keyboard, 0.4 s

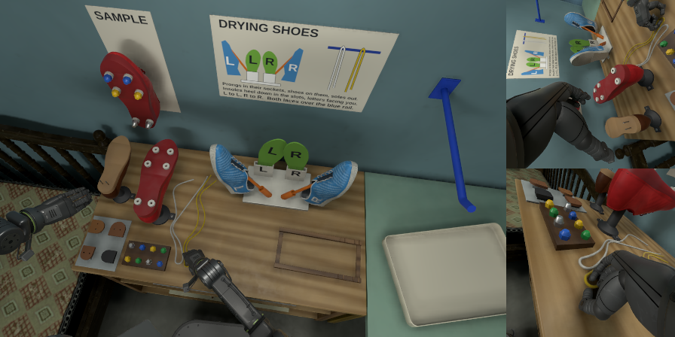R -221 1196 238, -22 97 -13, -51 0 86, 6, tips 14 26 90, 15 54 91, 5 36 63, -8 34 56, -18 33 51. L -507 861 341, -22 77 60, -94 0 -34, 81, tips 12 10 103, 18 -89 104, 3 -90 105, -11 -90 102, -23 -87 86. Base. Camera 1953, 0 88 47, 100 -1 0

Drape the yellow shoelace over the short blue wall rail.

R> x5 thumb 0 4 0 index 0 -6 0
